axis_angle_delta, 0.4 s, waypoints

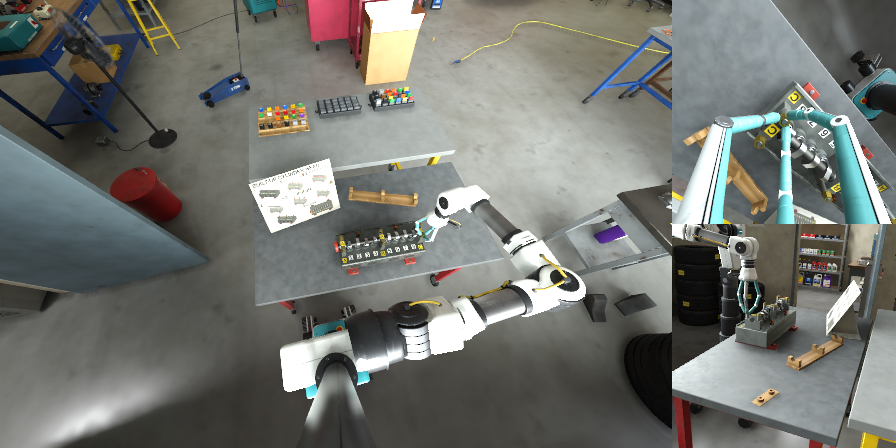R 376 -520 181, 0 0 -100, -22 98 0, 14, tips 0 -13 199, 13 4 199, -9 9 199. Base. Camera 43 -28 1135, 45 -10 -89, -23 -97 -1

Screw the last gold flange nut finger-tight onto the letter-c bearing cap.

position: -0.3 0.0 2.0; rotation: 0.04 0.16 -0.99 0.1; gripper: 2.4; thumb: 0.0 -0.7 0.0; index: 0.6 0.4 0.0; middle: -0.7 0.3 0.0
base: 0.0 0.0 0.0
